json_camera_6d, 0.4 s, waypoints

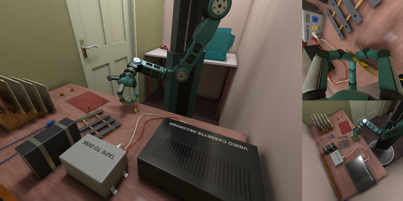R -135 15 696, -10 99 -8, 34 11 94, 9, tips 0 -10 132, 13 7 135, -12 7 135. Base. Camera 438, 1 -85 -52
{"arm": {"position": [-0.135, 0.015, 0.696], "rotation": [-0.937, -0.062, 0.344, 0.336, 0.112, 0.935], "gripper": 0.009, "thumb": [0.000, -0.010, 0.132], "index": [0.013, 0.007, 0.135], "middle": [-0.012, 0.007, 0.135]}, "base": [0.000, 0.000, 0.000]}

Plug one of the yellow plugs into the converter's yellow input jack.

{"arm": {"position": [-0.112, -0.034, 0.616], "rotation": [-0.920, 0.033, 0.391, 0.390, 0.198, 0.899], "gripper": 0.000, "thumb": [0.000, -0.009, 0.132], "index": [0.003, 0.001, 0.128], "middle": [-0.002, 0.001, 0.128]}, "base": [0.000, 0.000, 0.001]}
